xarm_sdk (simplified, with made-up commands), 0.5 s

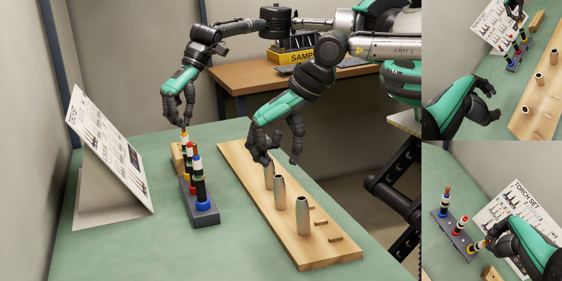R 646 -90 168, -1 1 -100, 94 33 0, 0, tips 15 40 124, 24 55 125, 6 54 124, -10 43 56, -22 42 51. L 523 288 180, 0 1 -100, -87 50 1, 34, tips 15 -22 124, 24 -71 125, 6 -71 125, -10 -40 66, -21 -39 59. Base. Camera 774 1106 519, -15 -93 -32, -97 20 -12
right.set_servo_cartesian([645.5, -89.6, 168.3, -179.8, -0.5, 109.1])
right.set_gripper_position(0)
right.move_thumb(14.8, 40.2, 124.4)
right.move_index(23.9, 54.9, 125.2)
right.move_middle(6.4, 53.7, 124.2)
right.move_ring(-10.0, 42.9, 56.0)
right.move_little(-21.9, 41.7, 50.7)
left.set_servo_cartesian([522.9, 287.9, 180.2, 179.6, 0.4, -119.7])
left.set_gripper_position(301)
left.move_thumb(15.3, -22.4, 124.3)
left.move_index(23.6, -71.5, 125.3)
left.move_middle(6.4, -71.3, 125.1)
left.move_ring(-9.8, -40.1, 65.8)
left.move_little(-21.2, -38.9, 59.1)
base.move(0.0, 0.0, 0.0)

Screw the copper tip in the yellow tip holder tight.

right.set_servo_cartesian([647.4, -85.5, 168.7, -180.0, 0.1, 50.1])
right.move_thumb(16.7, 55.2, 119.1)
right.move_index(22.1, 47.9, 122.5)
right.move_middle(6.1, 48.5, 121.6)
right.move_ring(-10.1, 43.2, 55.8)
right.move_little(-21.5, 41.6, 51.0)
left.set_servo_cartesian([523.2, 288.7, 179.5, 179.7, 0.3, -119.7])
left.set_gripper_position(302)
left.move_thumb(15.4, -22.2, 124.3)
left.move_middle(6.4, -71.4, 125.1)
left.move_ring(-9.6, -40.7, 65.3)
left.move_little(-21.5, -38.9, 58.6)
base.move(-0.1, -0.1, 0.0)
